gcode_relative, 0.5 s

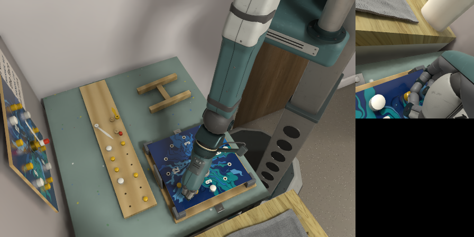R 42 564 46, 0 0 -100, -1 100 0, 0, tips 17 39 106, 19 52 108, 6 44 74. Base. Camera -119 861 840, 35 -48 -80, -81 -59 -1

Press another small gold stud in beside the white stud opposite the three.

G91 G1 X0.4 Y0.4 Z-13.2
M100 (thumb) 1.6 5.7 -4.5
M100 (index) 1.6 -5.2 -4.0
M100 (middle) 0.1 -0.3 -3.4
